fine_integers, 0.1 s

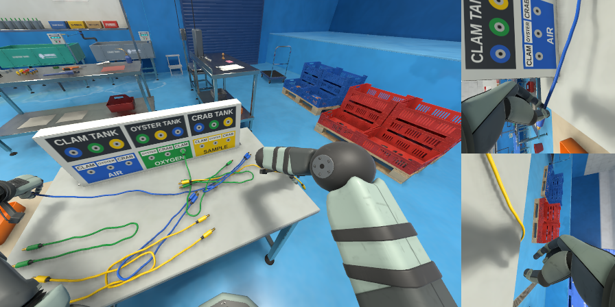R 589 -222 850, -20 -50 -84, 91 -42 2, 14, tips 12 21 104, 13 57 105, 6 37 62, -8 34 55. L 362 719 911, 5 55 -83, -100 2 -5, 0, tips 13 -32 105, 13 -47 106, 6 -38 53, -9 -35 47. Base. Head 7 41. Camera 138 12 1369, 74 9 -66, 12 -99 0
58899,-22242,85042,23107,14737,-6547,1371,1227,2082,10431,1266,5747,10517,562,3678,6191,-845,3388,5542,36172,71888,91133,-18606,18749,5152,0,1323,-3198,10499,1342,-4664,10608,564,-3796,5266,-865,-3543,4740,0,0,0,1156,7230

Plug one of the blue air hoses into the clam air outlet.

61867,-19433,84566,21376,16868,-5808,1381,1243,2072,10429,1259,5764,10515,558,3687,6109,-847,3387,5552,36174,71890,91146,-18605,18753,5146,8,1587,-5703,9386,1840,-2182,9402,563,-3743,5291,-863,-3546,4732,2,-7,2,1156,7230
